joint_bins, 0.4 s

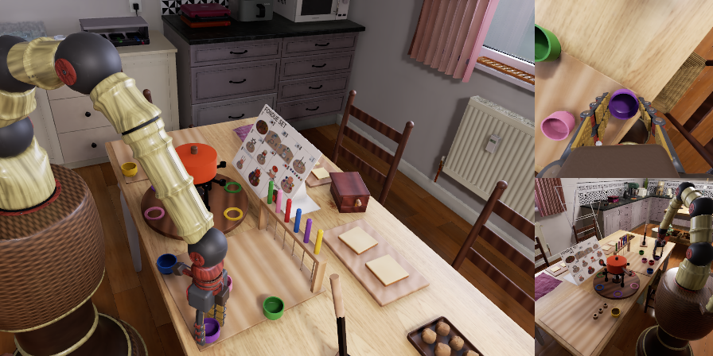R joints 76 31 35 82 0 32 -2, 175 -573 45, 0 0 -100, -96 -27 0, 54. Torso joints 249. Base. Camera -231 -1028 927, 65 50 -57, 65 -75 7

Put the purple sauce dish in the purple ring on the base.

126 111 125 138 128 137 130 87 128 128 128 128
